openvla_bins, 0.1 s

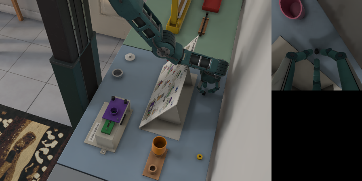R 349 -8 1428, 0 62 79, 1 79 -62, 26, tips 0 -21 153, 18 11 152, -18 11 153. Base. Camera 1159, 0 -62 -78

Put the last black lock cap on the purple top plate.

128 130 130 128 127 127 45 128 128 128 128 128 128 128 128 128 128 128 128
